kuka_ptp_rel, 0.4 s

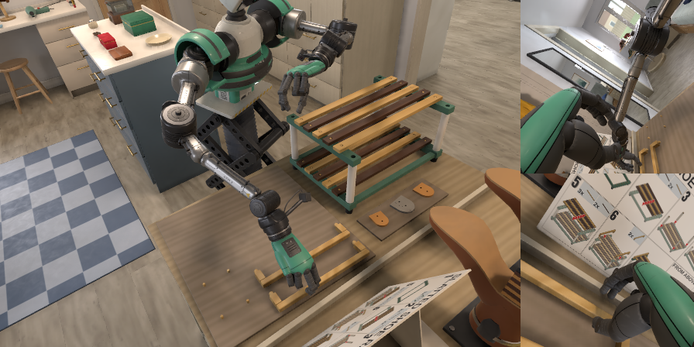R joints 77 64 -87 60 67 -34 35, 618 -560 63, 10 -3 -99, 91 -40 10, 35, tips 15 22 125, 24 72 126, 7 72 126, -10 40 66, -21 40 59. L joints 89 6 -71 84 111 -41 -50, 424 -267 350, 14 -59 -79, 34 78 -53, 34, tips 15 -22 125, 24 -71 126, 7 -71 125, -10 -40 66, -22 -39 60. Torso joints 247. Base. Camera 879 -976 839, -49 58 -65, 81 57 -11

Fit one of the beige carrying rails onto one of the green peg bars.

R: PTP_REL {A1 -0.05, A2 0.33, A3 0.03, A4 0.32, A5 0.06, A6 0.11, A7 0.02}
R: GRIP(34.6)
L: PTP_REL {A1 0.21, A2 -0.08, A3 -0.17, A4 0.20, A5 -0.22, A6 0.20, A7 0.40}
L: GRIP(33.9)
SET_base({forward 0.1, left 0.0, turn_left 0.00})
